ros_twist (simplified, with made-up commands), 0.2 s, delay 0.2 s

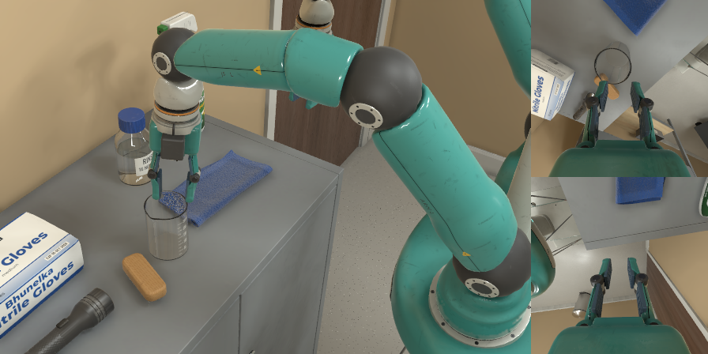R 496 -39 141, 4 0 -100, 99 -12 4, 26. L 524 325 143, 5 4 -100, -85 -52 -7, 38. Camera 9 939 803, 39 -68 -62, -85 -53 4

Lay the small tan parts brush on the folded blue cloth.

right_twist: {linear: {x: -0.007, y: -0.008, z: 0.001}, angular: {x: 0.00, y: 0.00, z: 0.00}}
right_gripper: {position: 0.026}
left_twist: {linear: {x: -0.032, y: 0.096, z: -0.030}, angular: {x: 0.03, y: -0.04, z: 0.71}}
left_gripper: {position: 0.044}
